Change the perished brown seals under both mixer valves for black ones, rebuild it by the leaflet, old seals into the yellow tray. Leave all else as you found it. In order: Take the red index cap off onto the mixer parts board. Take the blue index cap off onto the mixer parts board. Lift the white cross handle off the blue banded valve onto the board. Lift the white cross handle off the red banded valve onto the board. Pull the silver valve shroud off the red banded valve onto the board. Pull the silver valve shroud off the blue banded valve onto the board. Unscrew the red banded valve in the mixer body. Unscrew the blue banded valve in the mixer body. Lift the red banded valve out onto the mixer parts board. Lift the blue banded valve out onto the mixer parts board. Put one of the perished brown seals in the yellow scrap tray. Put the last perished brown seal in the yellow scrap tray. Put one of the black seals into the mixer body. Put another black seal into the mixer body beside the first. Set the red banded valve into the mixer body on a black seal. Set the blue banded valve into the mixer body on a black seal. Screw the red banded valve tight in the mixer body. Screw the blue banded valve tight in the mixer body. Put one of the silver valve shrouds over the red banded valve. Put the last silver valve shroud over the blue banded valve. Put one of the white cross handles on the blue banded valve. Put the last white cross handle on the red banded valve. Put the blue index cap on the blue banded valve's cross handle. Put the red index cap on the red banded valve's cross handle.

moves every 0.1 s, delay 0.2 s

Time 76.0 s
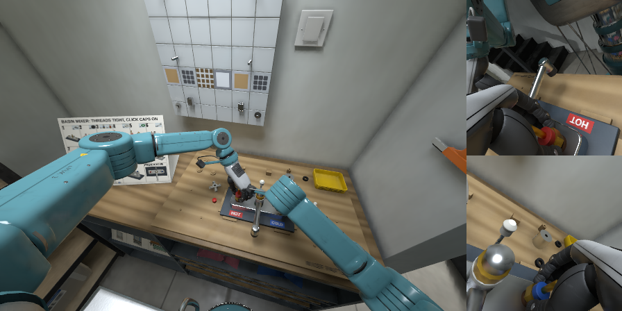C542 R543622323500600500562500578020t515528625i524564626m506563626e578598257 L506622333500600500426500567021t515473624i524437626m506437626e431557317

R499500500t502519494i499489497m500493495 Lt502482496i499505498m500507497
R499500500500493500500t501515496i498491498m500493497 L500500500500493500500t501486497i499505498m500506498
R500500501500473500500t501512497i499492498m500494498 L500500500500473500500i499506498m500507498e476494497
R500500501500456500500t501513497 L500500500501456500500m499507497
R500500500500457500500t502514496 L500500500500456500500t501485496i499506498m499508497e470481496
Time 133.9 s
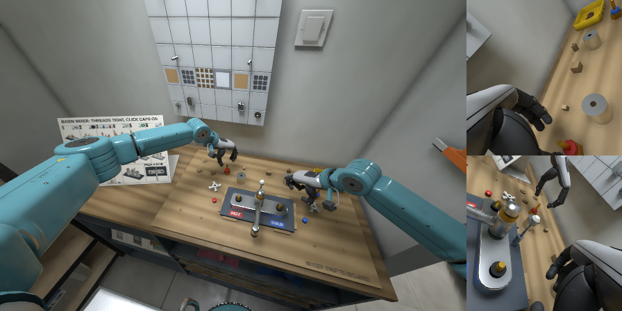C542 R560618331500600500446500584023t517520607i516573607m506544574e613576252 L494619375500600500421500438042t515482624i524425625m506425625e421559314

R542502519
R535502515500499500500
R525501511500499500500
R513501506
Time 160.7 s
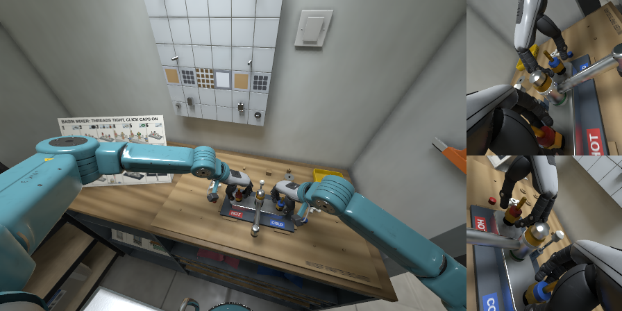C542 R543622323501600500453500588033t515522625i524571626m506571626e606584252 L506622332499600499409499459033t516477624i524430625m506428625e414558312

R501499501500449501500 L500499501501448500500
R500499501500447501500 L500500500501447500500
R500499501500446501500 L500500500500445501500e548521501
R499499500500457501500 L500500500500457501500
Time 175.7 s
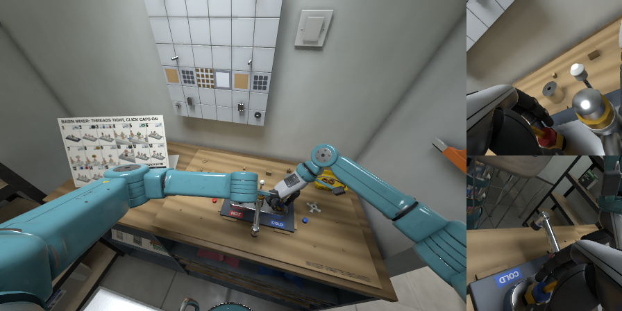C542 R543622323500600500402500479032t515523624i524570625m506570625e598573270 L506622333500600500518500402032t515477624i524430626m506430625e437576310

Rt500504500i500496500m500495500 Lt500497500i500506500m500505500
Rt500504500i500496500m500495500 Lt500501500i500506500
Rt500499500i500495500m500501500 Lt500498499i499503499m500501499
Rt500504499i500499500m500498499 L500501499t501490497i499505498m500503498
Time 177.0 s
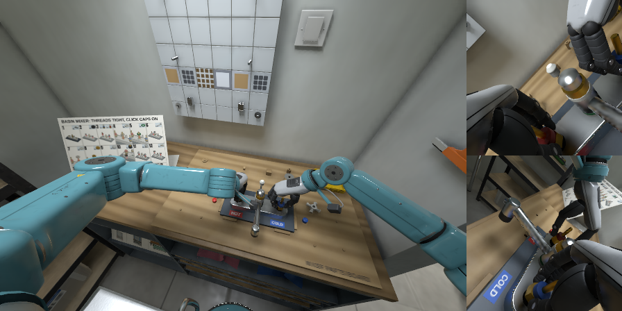C542 R543622323501600500404501529017t514531624i524563625m507563625e607576259 L506622333500600500466500406017t515470624i524439626m506438625e422569311

R500500500501543500500m500491497 L499501500499544499500
R500500500500537500500i499492497 L500501500499537499500
R500501501500535500500 L500501501500535499500
R500501501500535500500 L500501501500535500500
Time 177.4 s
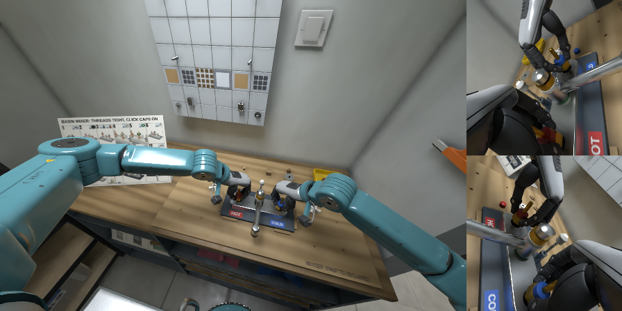C542 R543622323500600500455500589017t515531624i524563625m506562626e606584252 L506623333499600500407499463016t516470623i524439625m506438625e414557313

R500501500500535499500 L500500501500536500500
R500501501499536499500 L500501501500538500500e519520501
R500501501499543500500 L500501501500545500500
R500501501500546500500t502513496i499494498m500494497 L500500500500548500500t500489497i498507498m500505498
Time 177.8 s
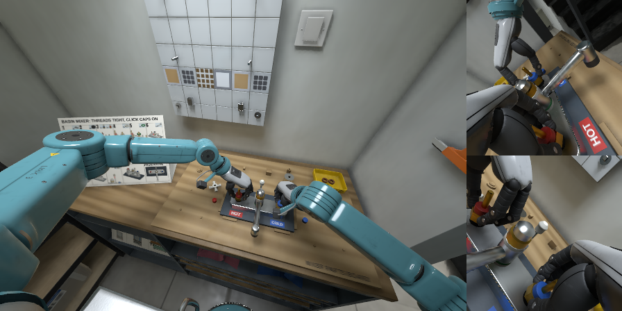C542 R543622323500600501504499600017t515531624i524563625m506562625e597592253 L506622333500600500401500514016t516470624i524439625m506438624e419555315

R500501500500530499500t501504499i500499500m500498499 L500500500500532500500t500497499i499502499m500501499
R500500500499507499500t500499500i500501500m500501500 L500500500500507500500t500501500i500499500m500499500
R500501500499478499500i500502500m500502500e521493496 L500501501500477501500t500501500i500499500m500498500
R500501500500458499500t500499500i500502500m500502500 L500501501500456501500t500502500i500498500m500498500
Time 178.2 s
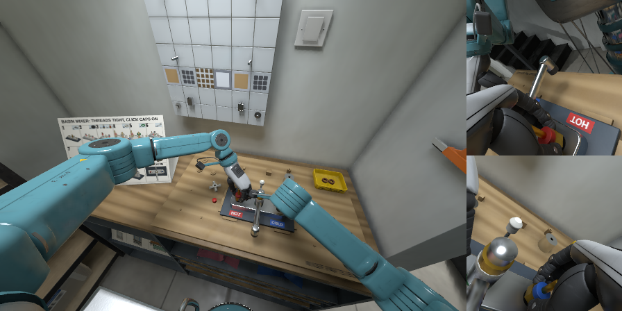C542 R543622323499600501556500583017t514530624i525562625m506562625e583597257 L506622333501600500425501566017t516470624i524439625m506438624e431561316

R500500500500455500500t500498500i500503500m500503500 L500500501500452500500t500502500i500498500m500497500
R500500500500459500500t500494499i500507500m500507500 L500500500500456500500t500506500i500493499m500495500e473488495
R500500500500461500500t500494499i499505500 L500500500500460500500t499505500i500492499m500495500e481492495
R501501500499462500500t500496500 L500499499500462499500i499494500m501496501
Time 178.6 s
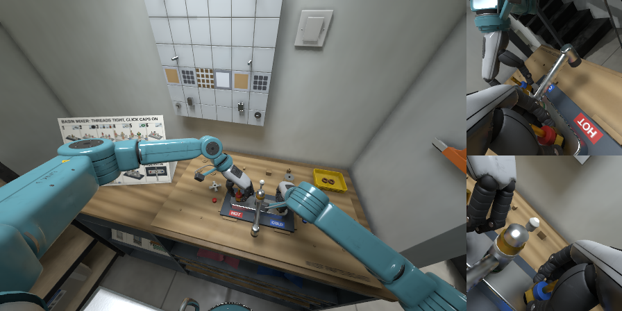C542 R543623323500600500521500598022t515528625i525564625m506565625e595593254 L506623333499600500405499531022t516473624i525436626m506436624e420559314

R501500500499464500500i499501500 L500500499500462499500t499501501
R500500500500462500500 L500500499500460500500i499500501
R500500500500457501500i500501500 L501500501500455500500i500501500m500499500
R501500501499453501500 L501499502501450500500
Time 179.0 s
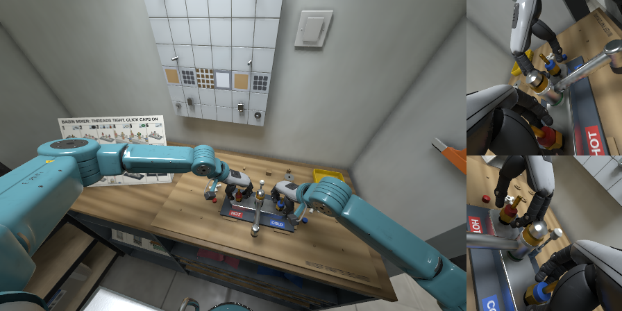C542 R543623323501600500459500591033t515522624i524570625m506571625e605586252 L506623333500600500406499466033t515478624i524428625m506430625e414559312

R501500501499449500500 L501499502501446500500
R500500501500447500500 L500500501501444500500e538524501
R500500501500446501500 L500500500500444500500
R500500500500451501500 L500500500500449501500
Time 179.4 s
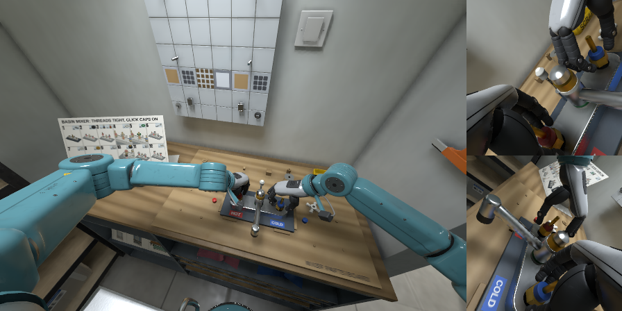C542 R543623323501600500416501554034t515522624i524570625m506571625e607578258 L506623333500600499442499419033t515477625i524429625m506429625e420569310

R499499500500470500500 L500500499500468501500
hold
hold
Rt501504500i500498501m500496500 L500501500500500501500t500495500i500503500m500503500
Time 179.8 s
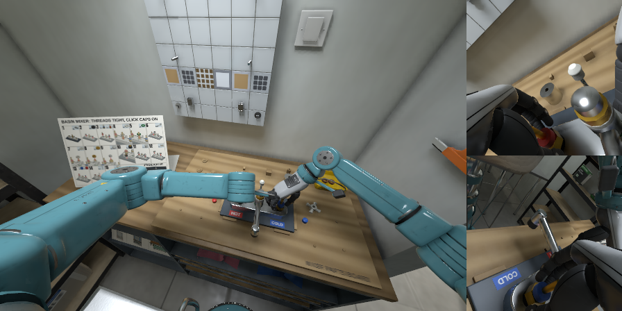C542 R543623323499600500401499485034t515522625i524571625m506571625e598574268 L506623333501600500513499401033t515477625i524429625m506429625e436577309

Rt501506500i500497501m500495500 L500501500t500494500i500505500m500505500
Ri500496500m500495500 Lt500494500m500505500
Rt500505500i500494500m500495500 Lt500494500i500505500m500505500
Rt500505500i500494500m500495500 Lt500495500i500505500m500505500
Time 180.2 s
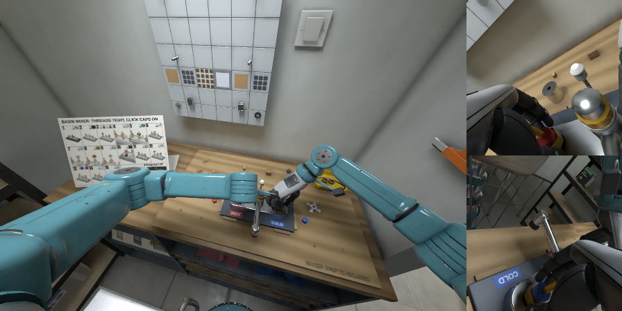C542 R543623323500600500402500481029t515525625i524569626m506568625e598574269 L506623333501600500518500402027t515474625i524432625m506431625e437577309

Rt499500500i500495500m500495500 Lt500500499i500505500m500505500
Rt500499500i500494500m500495500 Lt500498499i500501500m500501500
Rt500505499i499497499m500498499 Lt501490497i499503499m500503498
Rt501514496i499494498m500496497 Lt501482495i499505498m500506497
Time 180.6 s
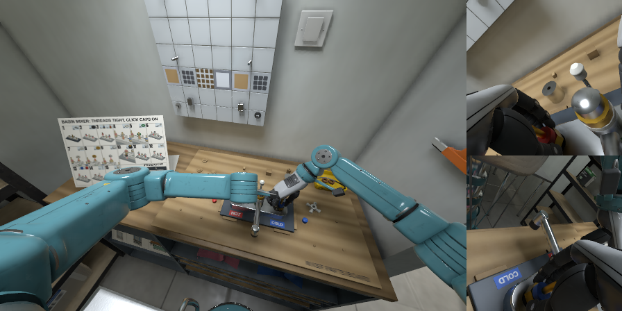C542 R543623324500600500402500481020t515528625i524564626m506563626e598574269 L506623333500600500518500402020t515471625i524437626m506436626e437577309

Rt502521493i498492496m500494496 Lt502479493i498508497m500508496
R501500500500505500500i499491497m500493497 L500500501500505500500t502480494
R500500500500524500500i498490497m500492497 L500500501500525500500t502481494e477488505
R500500500500543500500t502517495m500491497 L500500501500545500500
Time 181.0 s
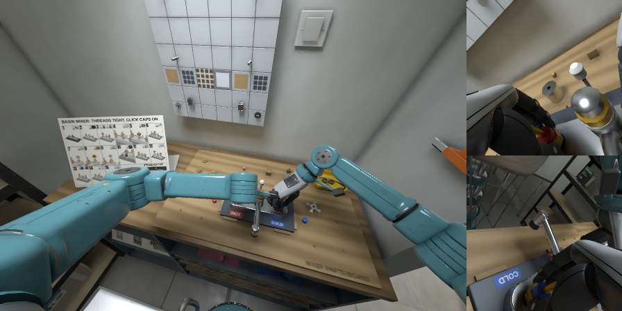C542 R543623324500600500402500481017t515530624i524563626m506562625e598574269 L506623333500600500518500402017t515469624i524437625m506436625e437577309

R500500500500551501500i498490497 L500500501500554500500
R500500500500551501500 L500500501500554500500e460475500
R500500500500551500500 L500500500500554500500
R500500500500550500500 L500501500499554499500e478469503
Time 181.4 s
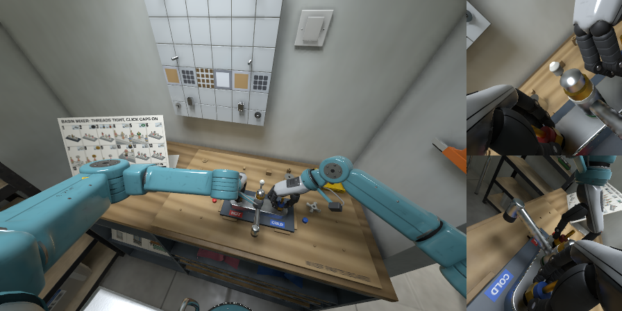C542 R543622323501600500403501524017t515531624i524563626m506563625e607576260 L506623333500600500474500403017t516469624i523437625m506437625e424571310

R500500500501545501500 L500500500499548499500
R500500500501539501500 L500500501500540499500
R500500500500536500500 L500500501500537499500
R500500500500535499500 L500500501500536499500
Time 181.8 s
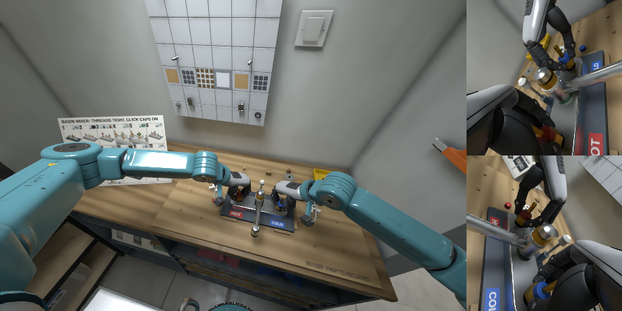C542 R543623323500600500450500587017t515530624i524562626m506562625e608582253 L506623333499600500410499457017t516469624i523437625m506437625e414559312

R500500500500536499500 L501500501500537500500
R500500500500537500500 L501500501500538500500
R500501501500542500500t504518495 L501500500500544500500t499482494i499509497
R500501501499547500500t503515495i498491497m500493497 L501500500500550500500t499485495i499508498m500507498
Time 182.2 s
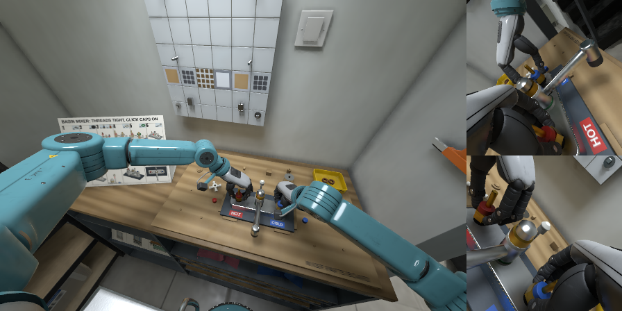C542 R543623323500600500494500600017t515531624i524563626m506562625e599589254 L506623333500600500400500503017t516469624i524437625m506437625e418556314

R500500500499535499500t501507498i499497499m500497499 L501500499500537499500t500494498i500503499m500503499
Rt499500500i500501500m500501500 Lt501500500i499500500m500499500
R500500500500490499500t500499500i500502500m500502500 L501500500500489501500t500501500i499498500
R500500500500470500500t500499500i500502500m500502500e530492492 L500501500500467501500t500501500i499498500m500498500
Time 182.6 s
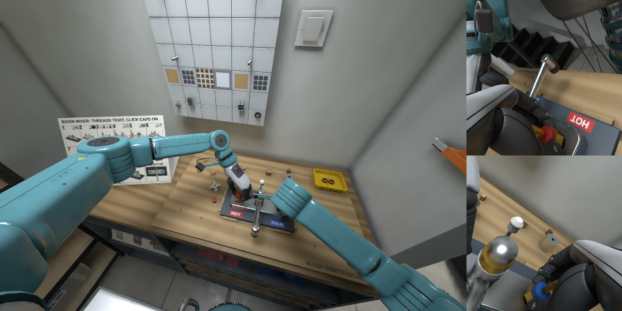C542 R543623324499600500553500585017t515530624i524562625m506562625e584595258 L506623333500600500422500562017t516469624i524437625m507437625e430560316

R500500500500461500500t500498500i500502500m500503500 L499501500500457501500t500501500i500497500m500497500
R500500500500460500500t500496500i500505500m500505500 L499500500500456500500t500504500i500496500m500495500e470487495
R500500500500462500500t500494500i500506500m500506500 L500499500500458499500t500506500i500495500m500495500
R500500500500465500500m500505500 L501499498500462499500t499505500e484495495
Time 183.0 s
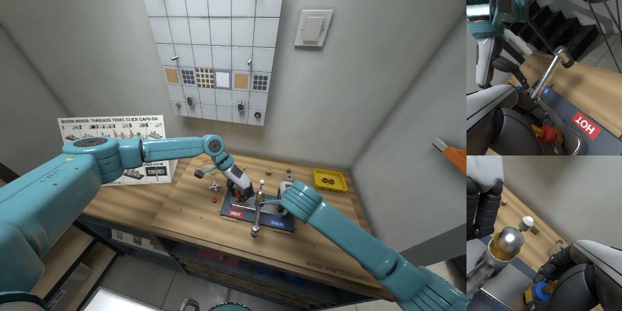C542 R543623323500600500526500596022t515527624i524565626m506565625e593592256 L506623333499600500406499533022t516472625i523434625m506435625e422559314

R500500500500467501500t500498500 L501500498499463499500e488515491
R500500500499464501500 L500500500499460500500e492526489
R500500500499461500500 L499501501500457500500t499500500
R501500501500459500500 L500499502501454500500m500499500
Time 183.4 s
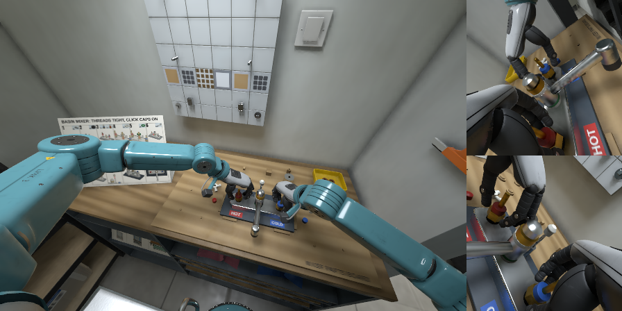C542 R543623324500600501474500597033t515522624i524570626m506571625e604586253 L506623332500600500403500476032t516477625i523430625m506430625e414558312

R501500500500460501500 L501499502501454500500
R501499500500474501500 L501499501501469499500i501500500
R500499501500490501500
hold
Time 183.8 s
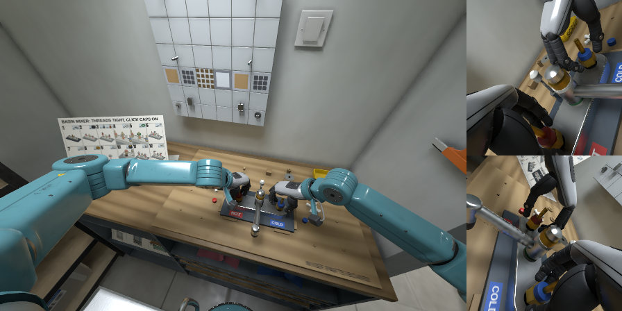C542 R543623323501600500425501566033t515522625i524571626m506571625e609578255 L506623333500600499437500422033t515477625i523429625m506429625e417569309

L500501500500500501500
R500500500500500500500
Rt500504500i500497500m500498500 L500500500t500497500i500502500m500501500
Rt500506500i500494500m500495500 Lt500494500i500504500m500504500
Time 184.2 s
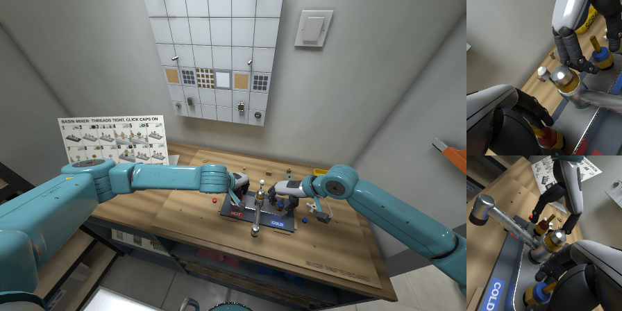C542 R543623324500600500420500560033t515522625i524571626m506571625e609577256 L506623333501600500446500416033t515477625i524429625m507429625e419570309

Rt500506500m500495500 Li500504500
Rt500505500i499494500m500495500 Lt500495500i500504500m500504500
Rt500505500i499494500m500495500 Lt500495500i500504500m500504500
Rt500499500i500494500m500495500 Lt500500499i500504500m500504500
